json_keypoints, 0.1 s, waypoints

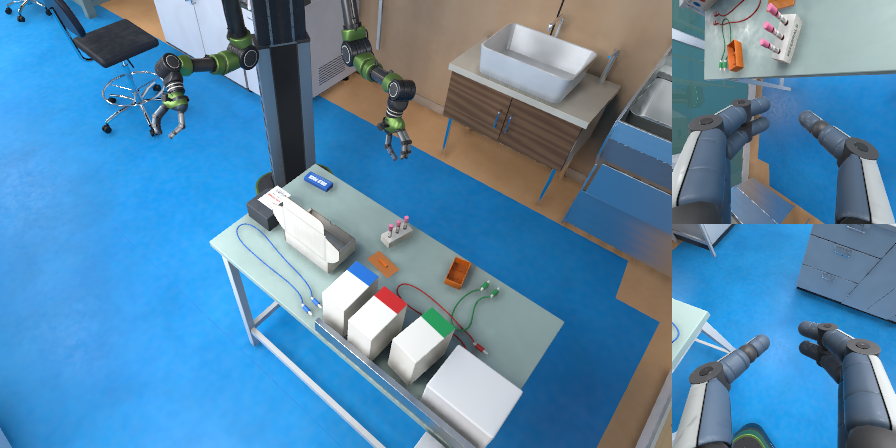R 396 -538 1143, 53 -54 -65, -58 -80 18, 30, tips 0 -24 145, 12 23 146, -12 23 146. L 670 268 1059, 69 -1 -72, -66 -41 -63, 29, tips 0 24 146, 12 -22 147, -12 -22 147. Base. Camera 1835 -324 2206, -61 18 -77, 29 96 0
{"right": {"points": [332.2, -473.5, 1221.7, 410.6, -518.3, 1138.9, 382.0, -557.7, 1147.9], "thumb": [0.0, -23.7, 145.2], "index": [11.5, 22.9, 146.5], "middle": [-11.5, 22.9, 146.5]}, "left": {"points": [587.3, 269.7, 1145.2, 653.9, 258.4, 1043.0, 686.6, 278.5, 1074.0], "thumb": [0.0, 24.1, 145.6], "index": [11.5, -22.4, 146.7], "middle": [-11.5, -22.4, 146.7]}, "base": [0.0, 0.0, 0.000]}

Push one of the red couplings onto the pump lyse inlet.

{"right": {"points": [331.3, -473.5, 1222.5, 410.0, -517.6, 1139.7, 381.7, -556.7, 1148.1], "thumb": [0.0, -23.5, 145.2], "index": [11.5, 22.6, 146.5], "middle": [-11.5, 22.6, 146.5]}, "left": {"points": [587.0, 270.0, 1145.4, 653.7, 259.1, 1043.2, 686.1, 279.4, 1073.9], "thumb": [0.0, 23.7, 145.7], "index": [11.5, -22.7, 146.8], "middle": [-11.5, -22.7, 146.8]}, "base": [-17.6, 55.3, -0.023]}
